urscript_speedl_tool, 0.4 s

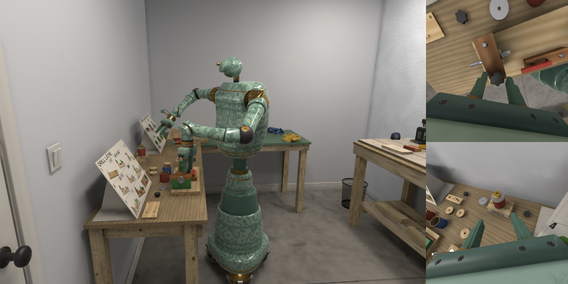R -398 422 1976, -60 65 -47, -62 0 79, 58. L -135 486 1369, -1 100 1, 47 0 88, 40. Base. Camera 619, 0 24 97, 100 1 0

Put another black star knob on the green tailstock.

speedl(in_tool([-0.029, 0.064, 0.084, -0.49, -0.03, 0.45]), a=5) # right
rq_move(121) # right
speedl(in_tool([-0.041, -0.007, -0.115, 0.09, 0.24, -0.22]), a=5) # left
rq_move(163) # left
set_base([0.000, 0.000, 0.000])
